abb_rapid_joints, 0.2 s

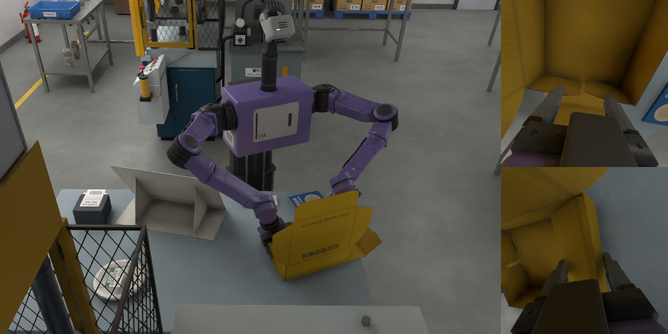R joints 103 42 46 108 -82 -43 78, 477 -142 876, 15 26 -95, -3 -96 -27, 68. L joints 96 29 63 98 -66 -77 -2, 479 94 905, 0 0 -100, -100 3 0, 79. Torso joints 822. Base. Camera 1502 -722 2047, -75 34 -56, 40 92 1
T_ROB_R: MoveAbsJ [103.3,41.8,46.4,108.4,-81.6,-42.8,78.3], vmax, fine, tool0;
T_ROB_R: g_MoveTo 67.8;
T_ROB_L: MoveAbsJ [95.8,29.0,63.0,97.9,-66.4,-77.4,-2.4], vmax, fine, tool0;
T_ROB_L: g_MoveTo 78.6;
Set_torso [821.9];
Set_base [0.0,0.0,0.0];

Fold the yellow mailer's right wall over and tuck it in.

T_ROB_R: MoveAbsJ [103.7,35.5,43.2,109.7,-97.8,-47.8,98.1], vmax, fine, tool0;
T_ROB_R: g_MoveTo 55.8;
T_ROB_L: MoveAbsJ [94.5,28.4,62.8,96.3,-66.6,-76.9,-3.5], vmax, fine, tool0;
T_ROB_L: g_MoveTo 79.6;
